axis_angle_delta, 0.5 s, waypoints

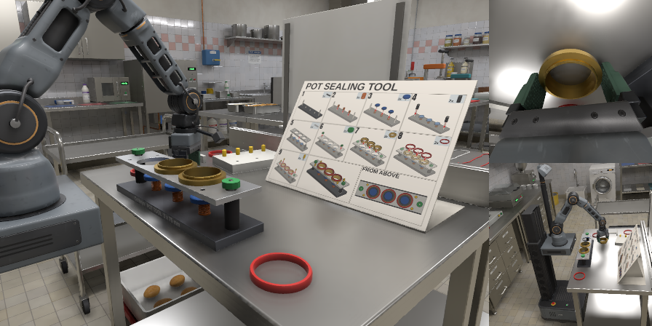R 469 69 29, -1 0 -100, -76 -65 1, 87. Base. Camera 24 -754 273, 60 76 -24, 78 -62 -1

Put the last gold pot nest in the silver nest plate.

position: -0.3 -0.2 2.4; rotation: 0.28 -0.96 0.02 0.1; gripper: 7.8
base: 0.0 0.0 0.0
